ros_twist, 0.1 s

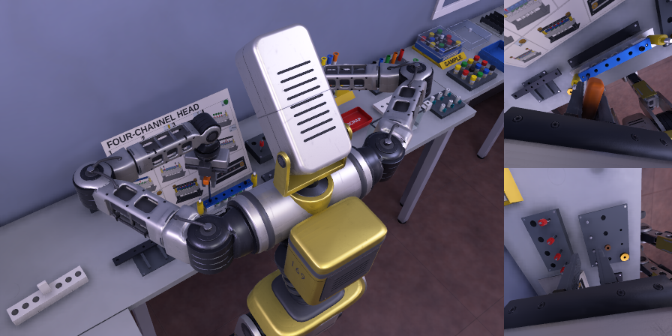R 408 -289 172, 0 0 -100, -100 -3 0, 26. L 351 68 199, 0 0 -100, -64 -77 0, 15. Base. Camera -383 428 1216, 54 -37 -76, -53 -84 3

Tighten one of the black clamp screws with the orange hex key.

right_twist: {linear: {x: 0.000, y: 0.000, z: 0.000}, angular: {x: 0.00, y: 0.00, z: 0.00}}
right_gripper: {position: 0.026}
left_twist: {linear: {x: -0.004, y: 0.007, z: 0.007}, angular: {x: 0.01, y: 0.01, z: 2.17}}
left_gripper: {position: 0.000}
cmd_vel: {linear: {x: 0.000, y: 0.000}, angular: {z: 0.00}}
